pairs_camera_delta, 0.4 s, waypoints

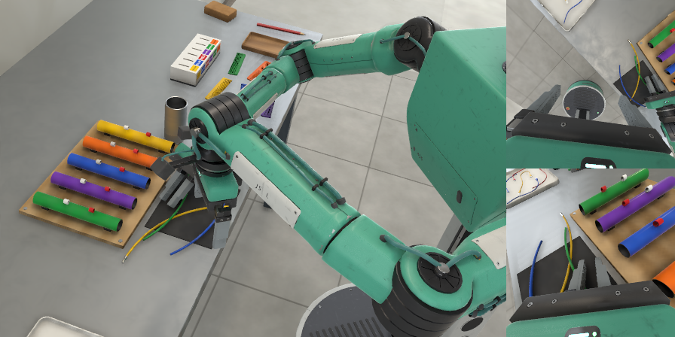R -193 69 1334, -61 80 -2, -71 -53 46, 18. L -75 81 1000, -12 73 68, -32 -67 67, 110. Camera 994, 12 -73 -68

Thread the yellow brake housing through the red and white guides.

R: position x=+20 y=+3 z=-3 | L: position x=+0 y=+0 z=+0 rotation rx=+0.0 ry=+0.0 rz=+0.0
